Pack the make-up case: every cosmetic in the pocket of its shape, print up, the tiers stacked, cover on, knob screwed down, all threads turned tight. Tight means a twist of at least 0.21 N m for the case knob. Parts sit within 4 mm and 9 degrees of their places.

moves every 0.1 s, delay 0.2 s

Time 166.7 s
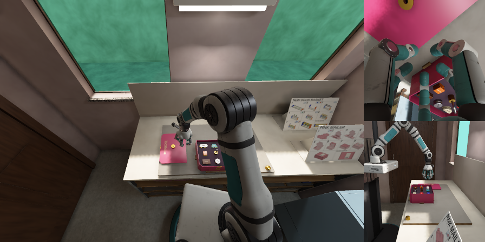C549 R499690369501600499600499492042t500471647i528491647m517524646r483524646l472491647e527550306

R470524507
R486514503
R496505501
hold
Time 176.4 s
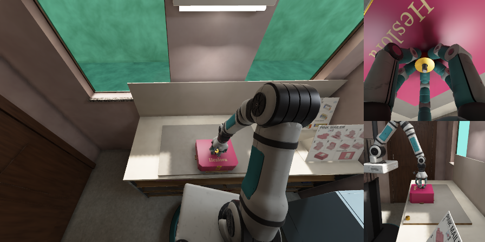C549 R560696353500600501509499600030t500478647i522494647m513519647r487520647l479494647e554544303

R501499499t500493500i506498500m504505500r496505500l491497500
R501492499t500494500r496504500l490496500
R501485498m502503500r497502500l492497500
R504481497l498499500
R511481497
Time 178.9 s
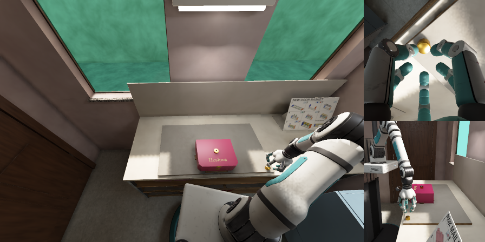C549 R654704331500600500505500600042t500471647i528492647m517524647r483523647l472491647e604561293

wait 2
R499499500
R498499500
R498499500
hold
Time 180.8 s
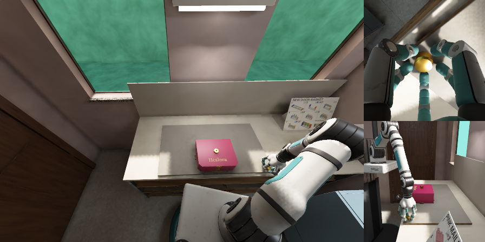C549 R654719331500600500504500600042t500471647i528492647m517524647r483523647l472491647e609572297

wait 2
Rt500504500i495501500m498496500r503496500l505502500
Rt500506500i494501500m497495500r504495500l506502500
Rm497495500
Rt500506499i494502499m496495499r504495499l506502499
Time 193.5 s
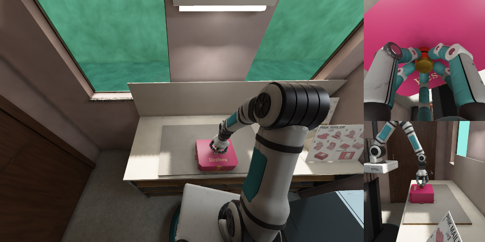C549 R560691353500600500513500401029t500478646i522494647m513518647r486518647l478493647e554542299

R500498499500450500500t500498500r499502499
R501498499500448500500r500501499
R501499499500448500500m501501500r499502500
R500499499500448501500t500499500
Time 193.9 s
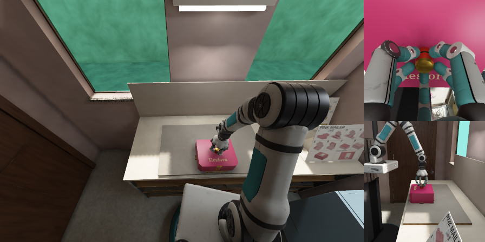C549 R560691353500600500570500428033t500475646i524492647m515520647r485519646l475492647e554542299

R500499498500448501500m501501500
R501499499500448500500i501500500
R501499499500448500500m500501500
R501499499500448500500t500499501
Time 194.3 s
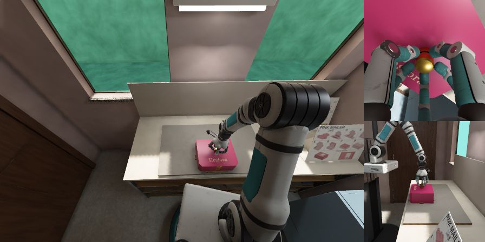C549 R560691353500600500600500500036t500474646i525492647m516521647r485521646l475492647e554542299

R501499499500448500500
R500499499500448500500
R500499499500449500500
R501499499500449500500
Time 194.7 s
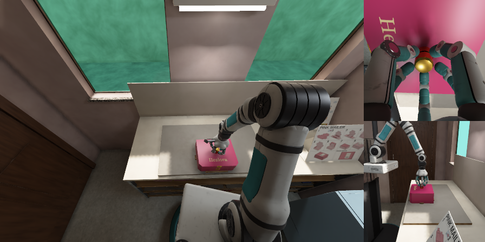C549 R560691353500600500562500578037t500473647i525492647m515521647r485521646l475492647e554542299

R501499499500448500500
R501500499500448500500
R501500499500448500500
R501499499500448500500
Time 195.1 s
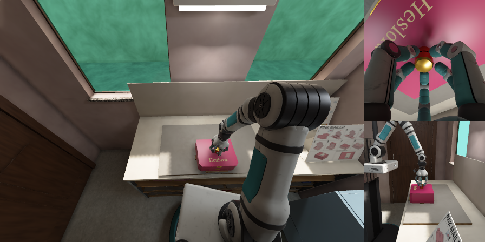C549 R560691353500600500488500599037t500473647i525492647m515521647r485521646l475492647e554542299

R501499499500448500500
R500499498500448500500
R500499499500448500500
R501499499500448500500
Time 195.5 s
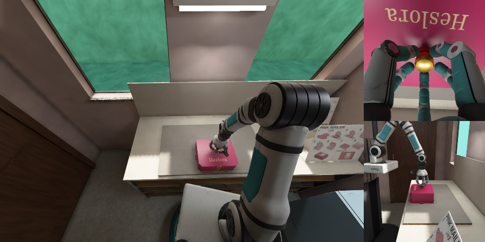C549 R560691353500600500420500561037t500473647i525492647m515521647r485521646l475492647e554542299

R501499499500448500500
R501499499500448500500
R500499499500448500500
R500500499500448500500
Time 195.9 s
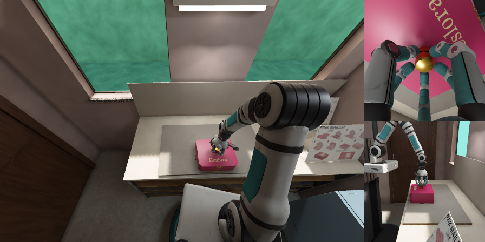C549 R560691353500600500400500495037t500473647i525492647m515521647r485521646l475492647e554542299

R501500499500448500500
R501499499500449500500
R501499498500449500500
R501499498500462500500
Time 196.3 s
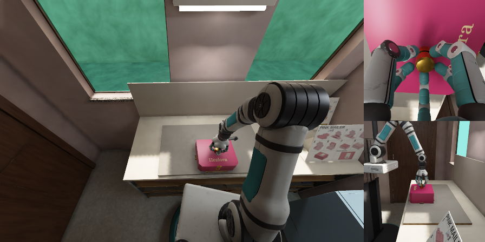C549 R560691353500600500434500425037t500473647i525492647m515521647r485521646l475492647e554542299

R501499499500483500500
hold
hold
Rt500501500l501500500
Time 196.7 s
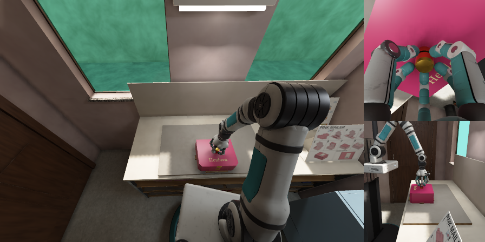C549 R560691353500600500473500404037t500473647i525492647m515521647r485521646l475492647e554542299

R501499499500502501500t500505500i496501500m498497500r502497500l504501500
R501499499500504501500t500506500i495501500m497496500r503496500l505502500
R500499499501507500500t500506500m497496500l505502500
R500499499501511500500t500506500i495501500m497496500r503496500l506502500
R501499499500527500500t500501500i495502500m500499500r500500499l506502500
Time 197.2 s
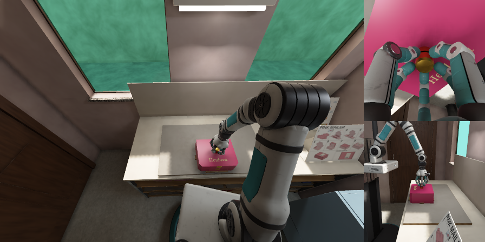C549 R560691353500600500470499405032t500477647i523493647m514520647r486519647l478493647e554542299

R501500499500544500500t500503498i499501499m499499499r501499499l502500499
R500500498500550500500t500507496i494503496m495494496r504493496l507502496
R500500498500551500500t500511495i488505493m491489493r508488494l512503493
R500499498500552500500t500513494i484506491m489486491r510485492l516504491
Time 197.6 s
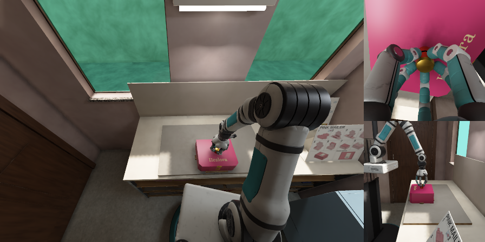C549 R560691353500600500434500425029t500478648i521493648m514518647r487519647l481495648e554542299

R500499498500552500500r509487492
R500499499500552500500i486507492m490488492
R500499499500552501500
R500499499500552501500
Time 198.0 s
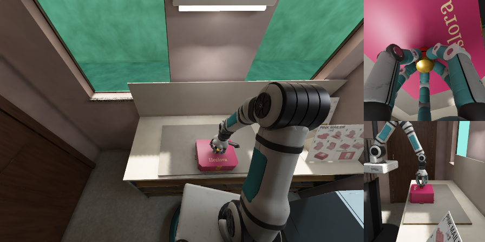C549 R560691353500600500400500494026t500480647i519492646m513517646r488517646l481495647e554542299

R500498499500552500500
R500498499500552500500
R500499499500551500500
R500498499500551500500i486508492l516503491
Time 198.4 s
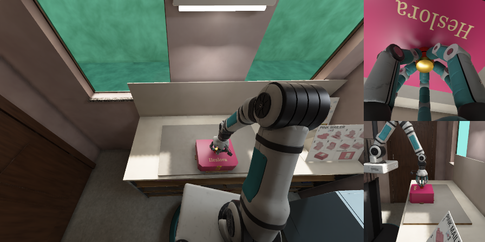C549 R560691353500600500433500574026t500480647i519492646m513517646r488517646l481495647e554542299

R500498499500552500500
R500498500501552501500
R500498500501552501500
R500498500500552500500
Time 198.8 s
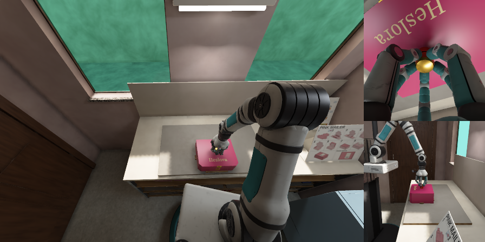C549 R560691353501600499495501600026t500480647i519493646m513517646r488517646l481495647e554542299

R500498500500552500500
R500498500501552500500
R500498500501552500500
R500498500500552500500
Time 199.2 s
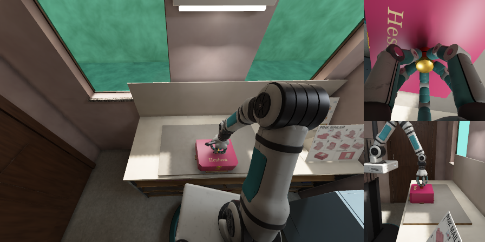C549 R560691353500600499568500573026t500480647i519493646m512517646r487517646l481495647e554542299

R501498500500552500500
R501498500501551500500
R501498500501551500500
R501498500501552500500
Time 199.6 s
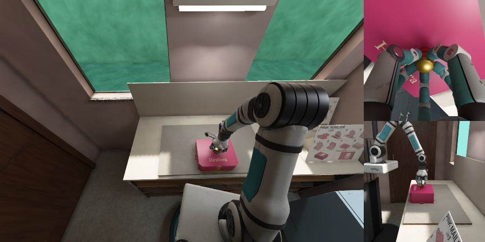C549 R560691353500600499600500502026t500480647i519493646m512517646r487517646l481495647e554542300

R501498500500552500500
R501498499500552500500
R501498499500552500500i487508492l517502491
R501498499500551500500
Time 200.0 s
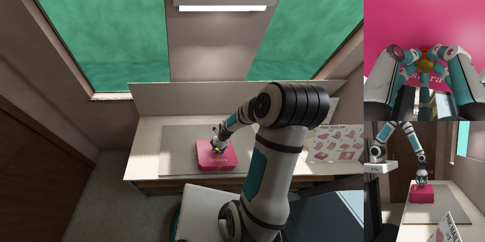C549 R560691353500600500572500431026t500480647i519493646m512517646r487518646l481495647e554542300

R501498499500538500500
R501498499501517500500
hold
hold
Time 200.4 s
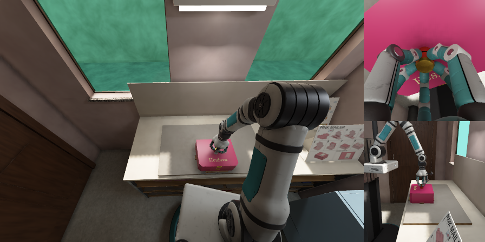C549 R560691353500600500510500400026t500480647i520493646m512517646r487518646l481494647e554542299

hold
hold
R501497499
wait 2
R501497499500499500500t500509496i491505495m493491495r507491495l512502494
R501497499500498500500t500503499i497502499m498497499r502497499l504501499
R501497499500498500500t500499500i501500500m501500500r500501500l499500500
